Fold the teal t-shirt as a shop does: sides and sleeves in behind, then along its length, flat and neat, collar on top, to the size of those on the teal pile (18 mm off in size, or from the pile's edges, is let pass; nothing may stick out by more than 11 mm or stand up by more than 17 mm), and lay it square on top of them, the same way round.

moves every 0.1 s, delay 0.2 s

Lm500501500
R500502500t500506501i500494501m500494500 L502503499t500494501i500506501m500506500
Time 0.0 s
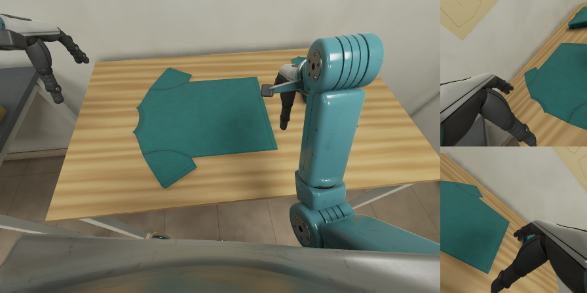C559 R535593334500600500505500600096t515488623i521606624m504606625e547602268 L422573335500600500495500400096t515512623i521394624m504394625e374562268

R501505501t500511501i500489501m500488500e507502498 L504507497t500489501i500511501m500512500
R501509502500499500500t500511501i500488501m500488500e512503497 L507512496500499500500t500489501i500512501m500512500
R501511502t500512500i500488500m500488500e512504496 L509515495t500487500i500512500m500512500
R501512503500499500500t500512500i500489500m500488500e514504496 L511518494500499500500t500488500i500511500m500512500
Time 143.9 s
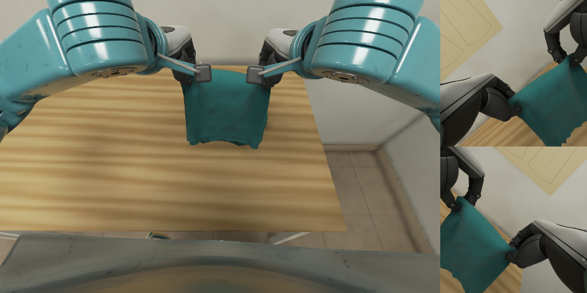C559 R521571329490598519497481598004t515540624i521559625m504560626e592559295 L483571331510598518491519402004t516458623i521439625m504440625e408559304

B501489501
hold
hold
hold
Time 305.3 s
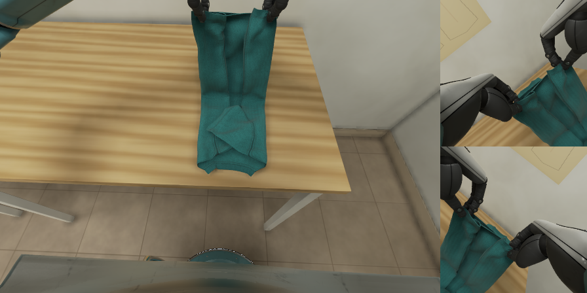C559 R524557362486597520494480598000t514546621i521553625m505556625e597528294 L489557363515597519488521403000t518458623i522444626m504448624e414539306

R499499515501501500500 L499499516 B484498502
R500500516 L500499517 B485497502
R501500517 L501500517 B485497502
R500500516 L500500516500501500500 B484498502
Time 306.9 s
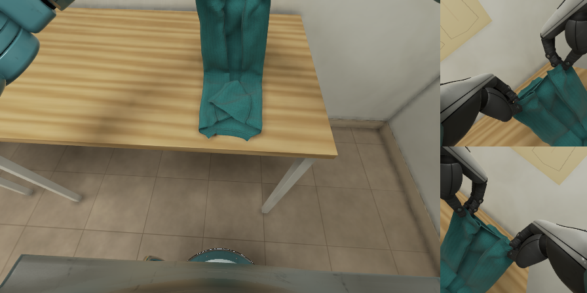C559 R524557387487597520495480598000t514546621i521553625m505556625e581529301 L489557388515597518487520403000t518458623i522444626m504448624e426537309

R500500507 L501500507501501500500 B493499501
R500500506e496496501 L500500507 B494499501
R500500505500501500500 L500501506 B495499501
R500499505 L501500505 B496499500
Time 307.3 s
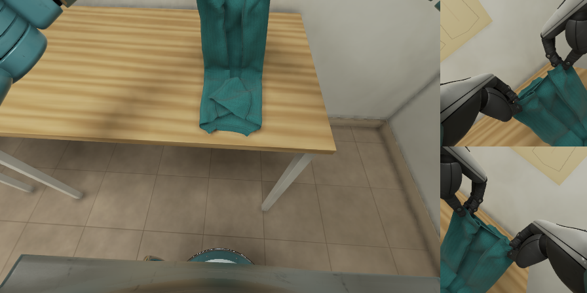C559 R524557390487597520495479598000t514546621i521553625m505556625e578529302 L489557392515597519486521403000t518458623i522444626m504448624e429536310

R500499504 L500499504500500500500 B496499500
R500500503 L500500502
L499500501 B498500500
hold
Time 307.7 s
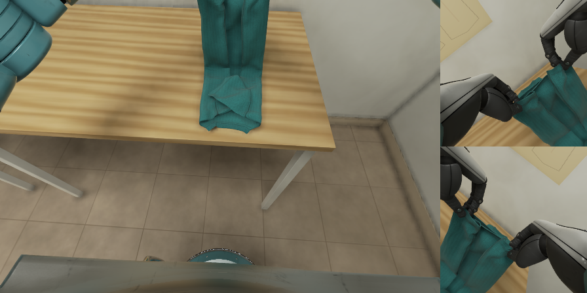C559 R525556392487597520496480598000t514546621i521553625m505556625e576528301 L490556394515597519486521403000t518458623i522444626m504448624e431536309

hold
hold
hold
hold
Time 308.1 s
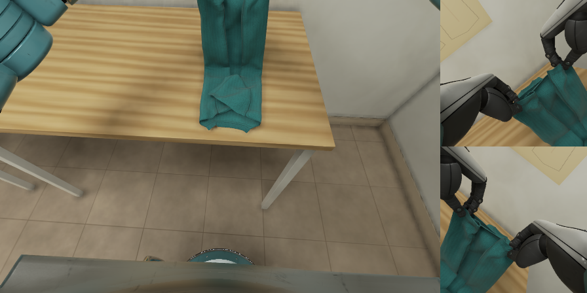C559 R524557393487597520496480598000t514546621i521553625m505556625e576528302 L489556394515597519486521403000t518458623i522444626m504448624e431536310

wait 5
R500502497 L500502497
R500504494501500500500 L501504494501500500500
R501506492502500500500 L501506492502500500500
R502507491502500500500 L501507491
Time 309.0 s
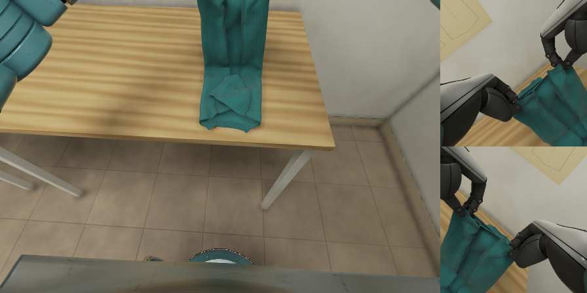C559 R524557392487597520496480598000t514546621i521553625m505556625e576528302 L489557394515597519486521403000t518458623i522444626m504448624e431536310

R501508489502500500500 L501508490502500500500
R501508488 L501508488
R501509487502500500500 L501510487502501500500
R501510486503500500500 L501510486502501499500
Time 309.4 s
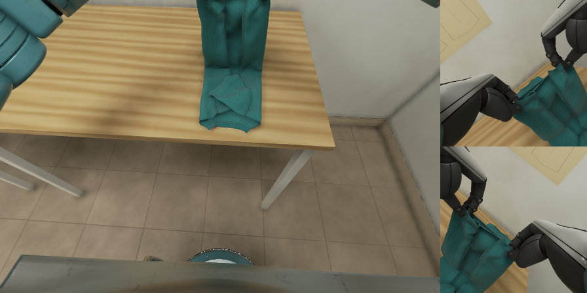C559 R525560388487597523496476597000t514546621i521553625m505556625e582530300 L490560390515596522486524404000t518458623i522444626m504448624e426539309

R501512485503501500500 L501512485502500499500
R501512484502501500500 L501512485503500500500
R501513483502500500500 L501514484503500500500
R501514483503500500500 L501514483503501500500
